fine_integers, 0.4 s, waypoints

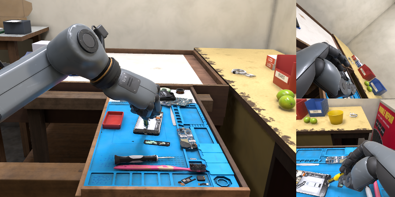R 685 -210 103, 32 50 -80, 78 -62 -8, 4, tips 16 34 123, 24 56 124, 6 54 125, -14 43 56. L 549 23 159, 89 -45 -2, -45 -89 -5, 43, tips 17 -17 124, 26 -76 125, 6 -76 125, -13 -40 67. Camera 451 -746 353, 39 85 -36, 91 -40 3
68527,-20969,10309,-24459,-11378,-7508,420,1604,3421,12348,2431,5612,12444,560,5371,12458,-1362,4342,5598,54909,2280,15942,19900,-5263,19650,4292,1670,-1689,12354,2622,-7641,12497,560,-7620,12477,-1311,-4028,6668

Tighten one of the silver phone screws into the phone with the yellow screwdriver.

68445,-21150,10309,-24460,-11375,-7510,0,1805,4221,12048,2431,5062,12263,560,4881,12216,-1342,4349,5595,54998,2260,16038,19913,-5212,19679,4293,1682,-1697,12356,2609,-7647,12494,560,-7644,12484,-1321,-4038,6628
